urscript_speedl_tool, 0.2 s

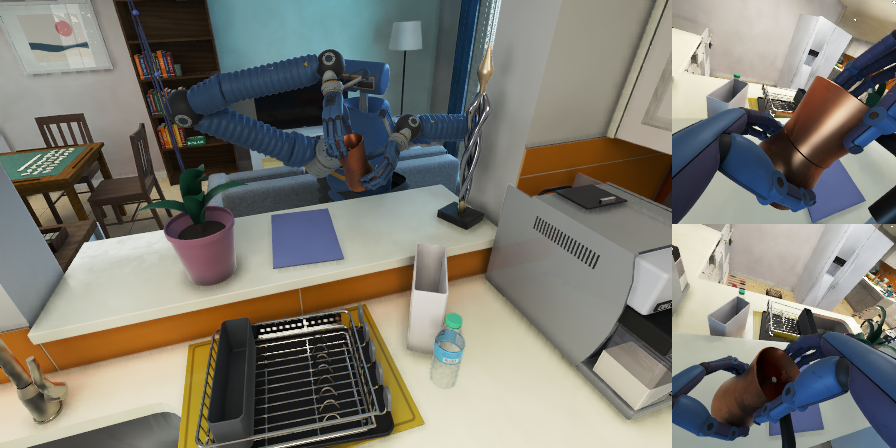R 25 343 1017, 30 96 1, -30 10 -95, 90, tips 14 -2 146, 23 103 143, 5 102 143, -11 97 138. L 58 439 1027, -87 48 -12, -20 -13 97, 87, tips 13 7 142, 22 -92 142, 5 -97 142, -11 -97 138. Camera 755, -2 52 85, 100 4 0

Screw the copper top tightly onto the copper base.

speedl(in_tool([0.004, 0.001, 0.003, -0.02, -0.14, 0.71]), a=5) # right
rq_move(90) # right
set_thumb([0.000, 0.000, 0.000]) # right
set_index([0.000, 0.000, 0.000]) # right
set_middle([0.000, 0.000, 0.000]) # right
set_ring([0.000, 0.000, 0.000]) # right
speedl(in_tool([0.001, -0.001, 0.003, 0.00, 0.00, 0.00]), a=5) # left
rq_move(97) # left
set_thumb([0.000, 0.000, 0.000]) # left
set_index([0.000, 0.000, 0.000]) # left
set_middle([0.000, 0.000, 0.000]) # left
set_ring([0.000, 0.000, 0.000]) # left
